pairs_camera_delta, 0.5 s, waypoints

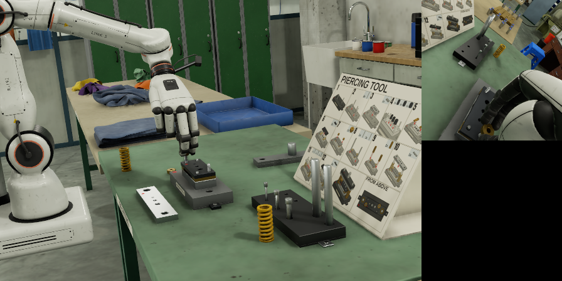R -66 16 1433, 9 96 26, 31 23 -92, 15, tips 22 46 176, 34 81 178, 8 84 178, -15 60 80, -31 59 73. Base. Camera 469, -9 -97 -24

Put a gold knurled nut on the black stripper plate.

position x=+1 y=+12 z=+3 rotation rx=-0.1 ry=+0.0 rz=+0.0 grip=-15 thumb thumb_x=+1 thumb_y=+12 thumb_z=-3 index index_x=-1 index_y=-6 index_z=-2 middle middle_x=+0 middle_y=-5 middle_z=-2 ring ring_x=+0 ring_y=+0 ring_z=+0 little little_x=+1 little_y=-1 little_z=+1 | base forward=+0 left=+0 turn_left=+0.0
